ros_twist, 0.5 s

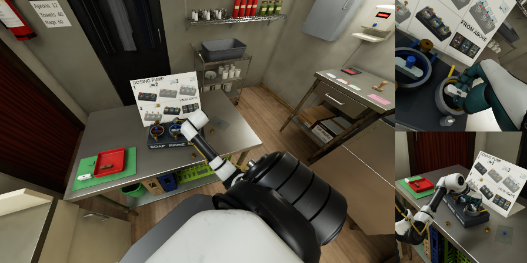R 470 -379 93, 8 -5 -100, 81 -58 9, 11, tips 14 33 124, 23 58 125, 7 59 124, -10 44 56, -22 41 51. Base. Head -40 50. Camera 50 -54 682, 49 -41 -77, -64 -77 0

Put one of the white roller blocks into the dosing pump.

twist: {linear: {x: 0.002, y: -0.001, z: -0.007}, angular: {x: 0.00, y: 0.00, z: 0.00}}
gripper: {position: 0.000}
thumb: {thumb_x: 0.000, thumb_y: 0.000, thumb_z: 0.000}
index: {index_x: 0.000, index_y: 0.000, index_z: 0.000}
middle: {middle_x: 0.000, middle_y: 0.000, middle_z: 0.000}
ring: {ring_x: 0.000, ring_y: 0.000, ring_z: 0.000}
little: {little_x: 0.000, little_y: 0.000, little_z: 0.000}
cmd_vel: {linear: {x: 0.000, y: 0.000}, angular: {z: 0.000}}
head: {pan: 0.00, tilt: 0.00}
